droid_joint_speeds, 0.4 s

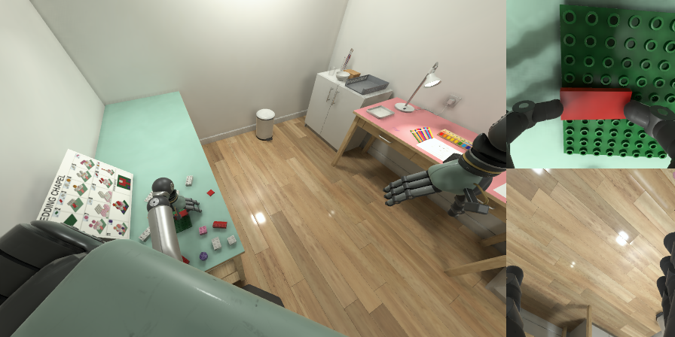R joints -39 134 40 111 -70 27 55, 491 -318 399, 0 0 -100, 0 100 0, 126, tips 0 -75 145, 23 74 147, 0 74 147, -23 74 147. L joints 2 -2 48 96 -23 -96 -69, 364 489 18, 0 0 -100, -73 69 0, 52, tips 0 39 134, 23 -84 142, 0 -31 131, -23 -84 142. Torso joints 856. Base. Head 20 49. Camera 126 25 800, 62 22 -75, 34 -94 0

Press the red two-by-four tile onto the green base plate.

[-0.01, 0.02, 0.01, -0.02, 0.00, 0.01, 0.00, 0.00, 0.000, 0.000, 0.000, 0.000, 0.000, 0.000, 0.000, 0.000, 0.000, 0.000, 0.000, 0.000, -0.01, 0.02, -0.02, -0.13, 0.01, 0.10, 0.02, 0.69, 0.000, 0.000, 0.000, 0.000, 0.003, 0.002, 0.000, 0.000, 0.000, 0.000, 0.007, 0.002, -0.001, 0.000, 0.000, 0.000, 0.00, 0.00]
